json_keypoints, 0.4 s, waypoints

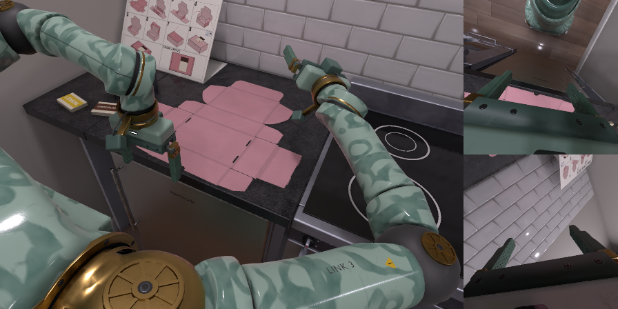R 713 -235 248, 86 51 5, -49 79 37, 110. L 348 -18 118, 0 0 -100, 0 100 0, 110. Base. Camera 33 -332 548, 67 29 -68, 42 -91 3
{"right": {"points": [609.7, -296.5, 242.4, 744.6, -286.3, 224.5, 680.6, -183.7, 272.0]}, "left": {"points": [348.3, -17.8, 237.9, 348.2, 47.3, 117.9, 348.3, -82.7, 117.9]}, "base": [0.0, 0.0, 0.000]}

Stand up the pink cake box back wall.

{"right": {"points": [596.7, -265.5, 234.1, 712.1, -283.0, 163.3, 688.2, -166.1, 214.9]}, "left": {"points": [348.3, -17.7, 237.9, 348.2, 47.3, 117.9, 348.3, -82.7, 117.8]}, "base": [-0.1, -0.2, 0.000]}
